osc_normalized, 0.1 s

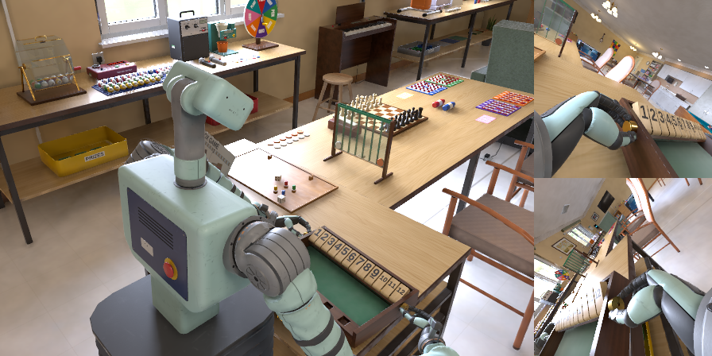R 477 -313 44, 10 99 -1, 93 -10 -34, 10, tips 11 23 105, 14 55 105, 5 38 58. L 521 108 46, -10 -97 -21, -100 10 0, 15, tips 12 -24 104, 20 -52 105, 5 -51 105. Base. Camera -421 -702 973, 59 63 -50, 73 -68 1

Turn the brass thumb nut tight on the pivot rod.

[0.000, 0.000, 0.000, 0.000, 0.000, 0.000, 0.64, 0.005, -0.019, 0.000, -0.002, 0.019, 0.000, 0.000, 0.000, 0.000, 0.000, 0.000, 0.000, 0.000, 0.000, 0.000, 0.99, 0.000, 0.000, 0.000, 0.000, 0.000, 0.000, 0.000, 0.000, 0.000, 0.000, 0.000, 0.000]
